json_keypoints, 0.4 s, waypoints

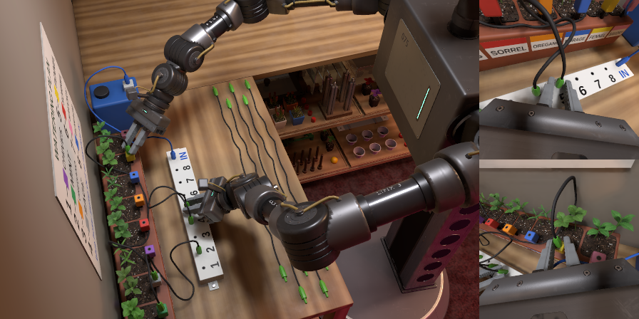R 783 -152 138, 63 48 -61, 61 -79 -1, 19. L 649 3 48, 71 -33 -62, -42 -91 1, 19. Camera 631 744 1196, -10 -60 -79, -99 17 -1
{"right": {"points": [707.9, -209.7, 211.5, 771.2, -136.0, 138.3, 795.1, -167.3, 138.1]}, "left": {"points": [563.8, 43.1, 122.9, 640.4, -14.8, 48.3, 657.1, 20.9, 48.1]}}

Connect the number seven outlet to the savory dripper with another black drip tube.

{"right": {"points": [640.4, -262.8, 278.6, 676.2, -213.2, 173.5, 706.4, -237.9, 179.5]}, "left": {"points": [513.3, 77.7, 220.7, 558.2, 37.6, 115.1, 582.4, 68.0, 121.1]}}
